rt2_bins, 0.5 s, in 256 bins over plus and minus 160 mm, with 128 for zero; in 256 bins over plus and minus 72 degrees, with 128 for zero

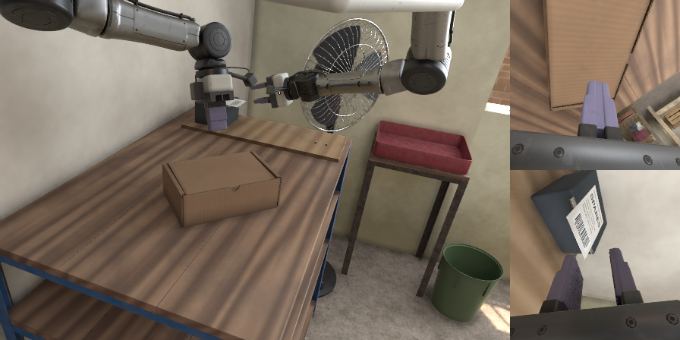R 524 -344 972, 88 35 -33, 32 10 94, 33. L 295 -5 1016, -33 9 -94, -90 26 34, 0. Base. Camera -322 477 1329, 63 -62 -47, -67 -74 8

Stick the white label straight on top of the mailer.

0 139 132 102 135 106 136 165 128 128 128 128 128 128 255 128 128 128
